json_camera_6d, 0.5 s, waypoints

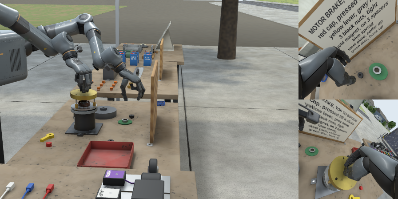R -284 -48 1665, -1 96 28, 77 18 -61, 8, tips 16 34 123, 25 59 124, 6 59 124, -13 41 58. L -83 -14 1846, -1 96 27, -99 -5 12, 48, tips 17 -15 123, 27 -79 124, 6 -79 124, -13 -40 67. Base. Camera 591, 1 -96 -27
{"right": {"position": [-0.284, -0.048, 1.665], "rotation": [0.640, -0.207, 0.740, 0.768, 0.185, -0.613], "gripper": 0.008, "thumb": [0.016, 0.034, 0.123], "index": [0.025, 0.059, 0.124], "middle": [0.006, 0.059, 0.124], "ring": [-0.013, 0.041, 0.058]}, "left": {"position": [-0.083, -0.014, 1.846], "rotation": [-0.129, 0.267, -0.955, -0.992, -0.048, 0.121], "gripper": 0.048, "thumb": [0.017, -0.015, 0.123], "index": [0.027, -0.079, 0.124], "middle": [0.006, -0.079, 0.124], "ring": [-0.013, -0.040, 0.067]}, "base": [0.000, 0.000, 0.000]}

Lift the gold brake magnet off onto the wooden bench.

{"right": {"position": [-0.290, -0.056, 1.585], "rotation": [0.522, -0.232, 0.821, 0.853, 0.152, -0.499], "gripper": 0.000, "thumb": [0.020, 0.058, 0.113], "index": [0.024, 0.047, 0.120], "middle": [0.006, 0.048, 0.118], "ring": [-0.013, 0.042, 0.056]}, "left": {"position": [-0.085, -0.015, 1.846], "rotation": [-0.129, 0.266, -0.955, -0.992, -0.046, 0.121], "gripper": 0.049, "thumb": [0.017, -0.014, 0.123], "index": [0.027, -0.080, 0.124], "middle": [0.006, -0.079, 0.124], "ring": [-0.013, -0.041, 0.066]}, "base": [0.000, 0.000, 0.000]}
